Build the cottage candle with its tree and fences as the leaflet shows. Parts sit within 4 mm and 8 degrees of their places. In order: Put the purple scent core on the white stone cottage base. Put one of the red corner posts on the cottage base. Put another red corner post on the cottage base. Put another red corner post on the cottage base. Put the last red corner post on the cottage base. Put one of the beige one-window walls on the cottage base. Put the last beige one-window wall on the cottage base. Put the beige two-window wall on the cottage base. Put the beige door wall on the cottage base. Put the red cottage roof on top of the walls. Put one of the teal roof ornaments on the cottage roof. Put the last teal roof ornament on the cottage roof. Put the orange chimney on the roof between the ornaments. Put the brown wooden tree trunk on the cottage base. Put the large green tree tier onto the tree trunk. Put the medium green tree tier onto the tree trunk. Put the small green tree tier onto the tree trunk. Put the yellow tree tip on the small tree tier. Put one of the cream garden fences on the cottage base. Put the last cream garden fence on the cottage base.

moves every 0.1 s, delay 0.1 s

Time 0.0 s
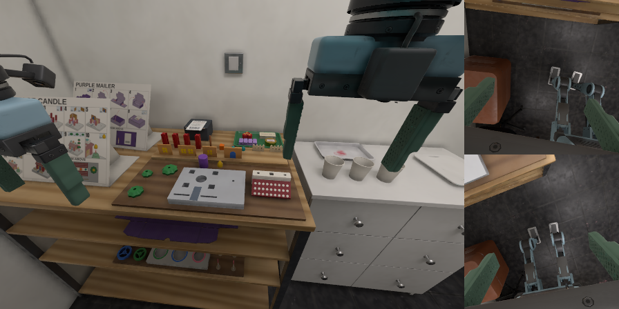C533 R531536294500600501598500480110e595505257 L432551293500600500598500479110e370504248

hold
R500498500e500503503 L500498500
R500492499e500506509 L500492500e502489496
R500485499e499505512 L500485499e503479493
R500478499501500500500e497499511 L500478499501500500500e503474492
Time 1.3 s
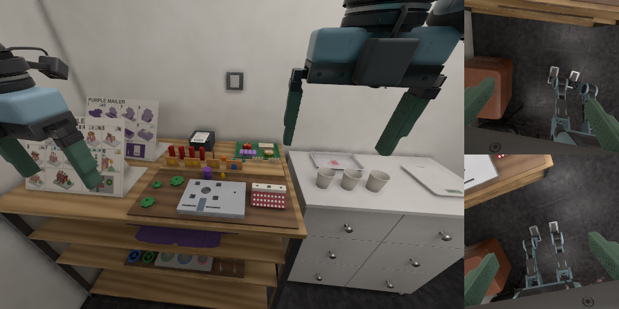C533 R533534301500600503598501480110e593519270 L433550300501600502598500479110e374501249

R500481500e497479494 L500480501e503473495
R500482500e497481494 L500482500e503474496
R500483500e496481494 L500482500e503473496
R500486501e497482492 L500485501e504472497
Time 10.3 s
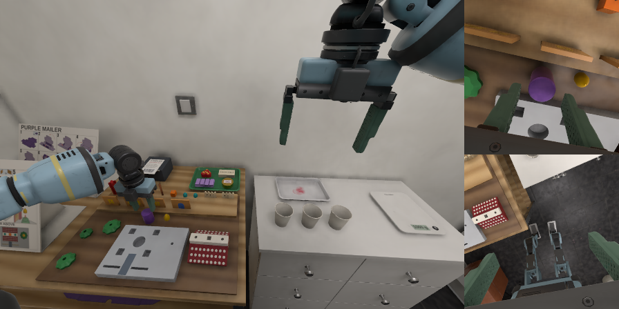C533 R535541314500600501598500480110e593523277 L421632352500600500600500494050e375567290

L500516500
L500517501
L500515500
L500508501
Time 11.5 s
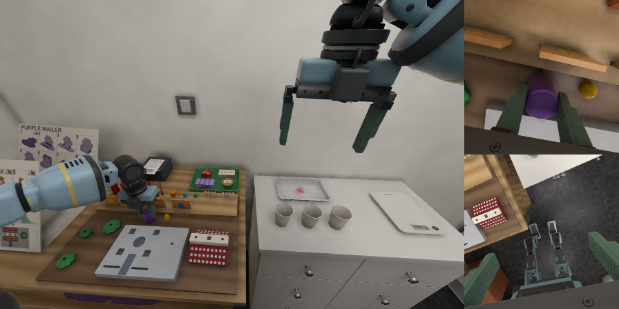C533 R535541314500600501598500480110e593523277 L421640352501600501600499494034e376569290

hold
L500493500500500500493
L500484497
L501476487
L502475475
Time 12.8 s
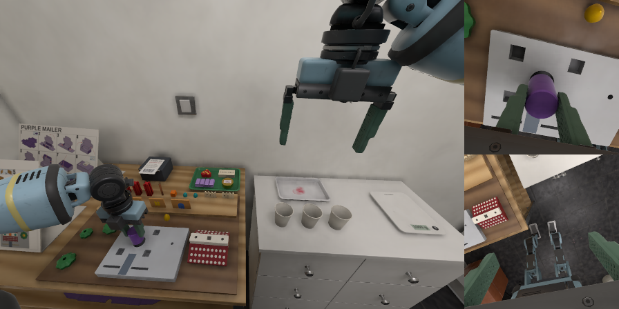C533 R535541314500600501598500480110e593523277 L423632328501600501600499494034e365564277

hold
L500500500
hold
L500503500
L500506501
L501507501
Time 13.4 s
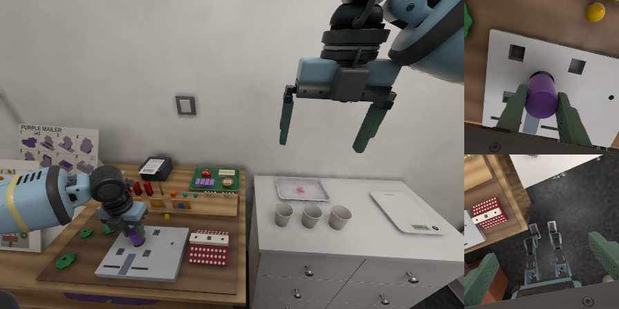C533 R535541314500600501598500480110e593523277 L423633328501600501600499494034e365564277

L501506500
L500506500
L499506500
L500507500
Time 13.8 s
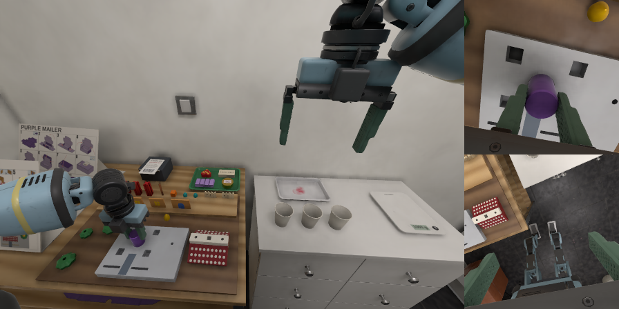C533 R535541314500600501598500480110e593523277 L423636328501600501600499494034e366566277

L500508500
L500508500
L500505500
L500502500
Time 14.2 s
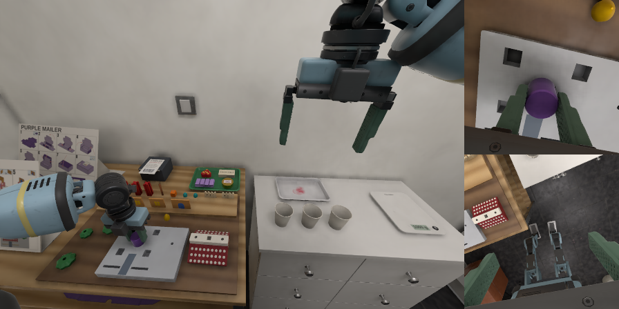C533 R535541314500600501598500480110e593523277 L423639328501600501600499494034e366566278

L500501500
hold
hold
L500501500500500500516
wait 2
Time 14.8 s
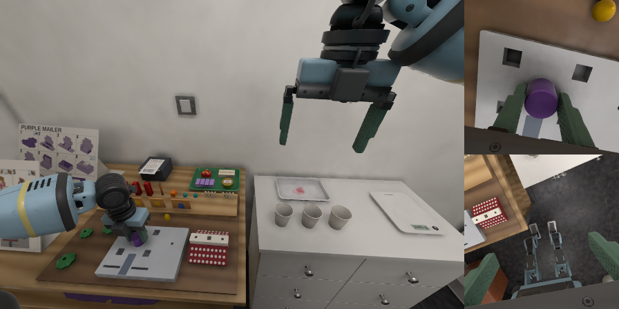C533 R535541314500600501598500480110e593523277 L423639328501600501600499494045e366566278

hold
L500495500
L500486500e498492499
L499474502
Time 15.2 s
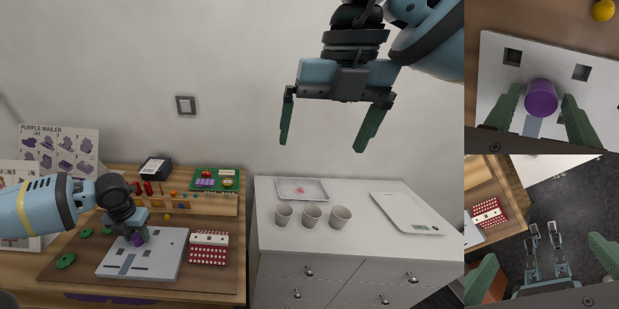C533 R535541314500600501598500480110e593523277 L423638328501600501600499494050e366566278

L499463506
L497461516
L493465530
L490475541
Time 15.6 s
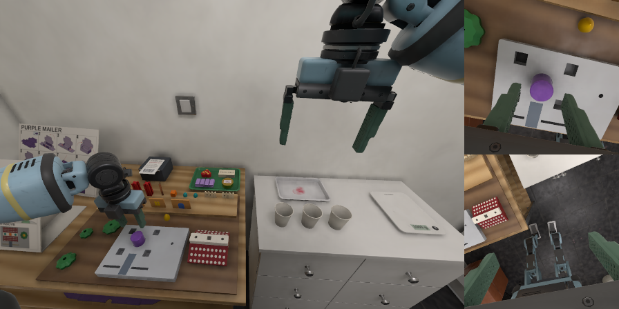C533 R535541314500600501598500480110e593523277 L422621335501600501600499494050e366562280

L489485548
L488493550500500500484
L488498551e524499528
L488502551
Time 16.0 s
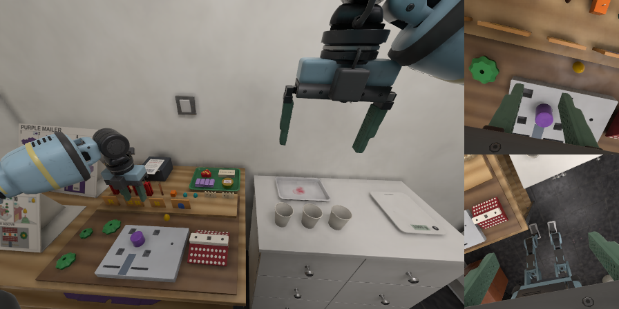C533 R535541314500600501598500480110e593523277 L417617354502600500600498494036e372562287

L488504552
L488508550
L489510546
L492512534
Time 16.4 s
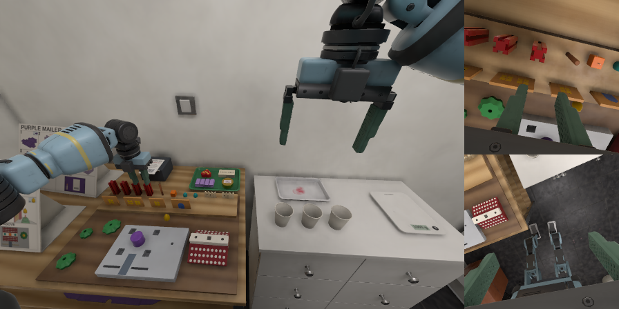C533 R535541314500600501598500480110e593523277 L412620377502600500600498494034e390563303

L495513520
L497511509
hold
L500501501500500501500
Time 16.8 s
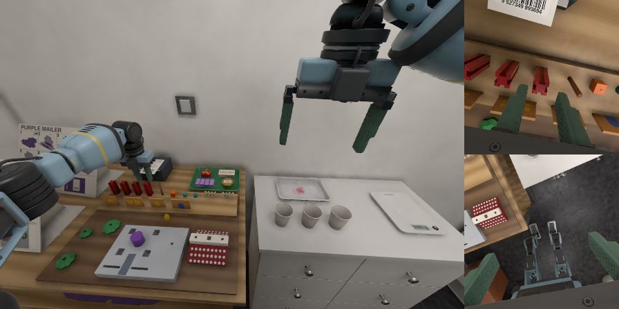C533 R535541314500600501598500480110e593523277 L411624383502600500600498494034e396564306

hold
hold
hold
L499507500
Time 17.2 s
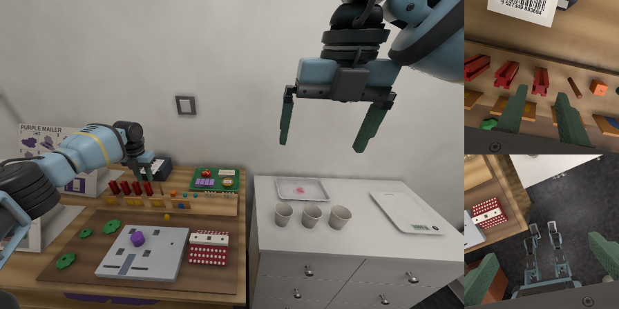C533 R535541314500600501598500480110e593523277 L411624383501600500600499494034e396564307

L498513500
L499518500
L500518501
L500514500
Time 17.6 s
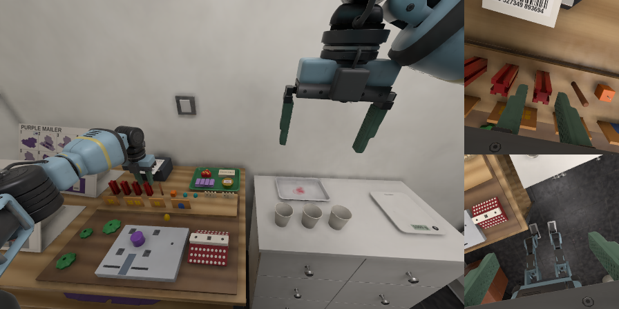C533 R535541314500600501598500480110e593523277 L410630383501600500600499494034e397567307

L500508500
L501504500
hold
hold
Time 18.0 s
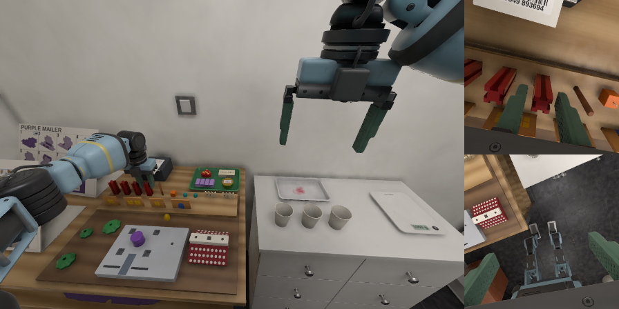C533 R535541314500600501598500480110e593523277 L410633383501600500600499494034e398569307

L500500500500500500478
hold
hold
hold
